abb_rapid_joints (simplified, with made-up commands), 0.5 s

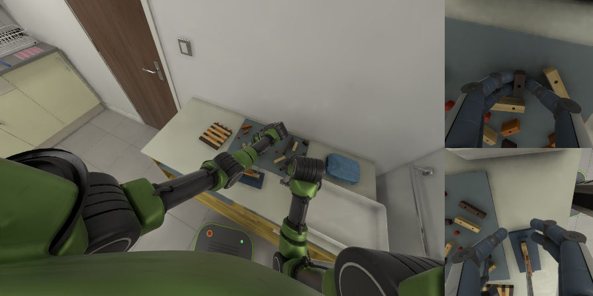R joints -4 -7 140 -12 -95 -166, 418 -220 155, 0 0 -100, -97 26 0, 34, tips 0 -26 146, 12 25 147, -12 25 147. L joints -36 46 40 -36 -103 -67, 607 -83 29, 0 0 -100, 17 99 0, 17, tips 0 19 145, 12 -15 147, -12 -17 147. Torso joints 678. Base. Camera 102 13 800, 53 12 -84, 21 -98 0
T_ROB_R: MoveAbsJ [-4.3,-7.0,140.2,-12.1,-94.5,-165.8], v10, fine, tool0;
T_ROB_R: g_MoveTo 34.4;
T_ROB_R: Set_thumb [0.0,-26.1,145.8];
T_ROB_R: Set_index [11.5,25.4,147.0];
T_ROB_R: Set_middle [-11.5,25.4,146.7];
T_ROB_L: MoveAbsJ [-36.0,45.8,40.3,-36.1,-103.2,-67.0], v10, fine, tool0;
T_ROB_L: g_MoveTo 17.5;
T_ROB_L: Set_thumb [0.0,18.7,145.2];
T_ROB_L: Set_index [11.5,-15.1,147.0];
T_ROB_L: Set_middle [-11.5,-16.5,146.8];
Set_torso [677.9];
Set_base [0.0,0.0,0.0];

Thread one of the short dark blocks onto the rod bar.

T_ROB_R: g_MoveTo 34.5;
T_ROB_R: Set_index [11.5,25.8,147.0];
T_ROB_R: Set_middle [-11.5,25.2,146.6];
T_ROB_L: MoveAbsJ [-36.0,46.0,39.3,-36.0,-102.6,-66.5], v10, fine, tool0;
T_ROB_L: g_MoveTo 0.0;
T_ROB_L: Set_thumb [0.0,11.9,143.4];
T_ROB_L: Set_index [11.5,-7.7,144.7];
T_ROB_L: Set_middle [-11.5,-10.5,145.2];
Set_base [-0.1,0.0,0.0];
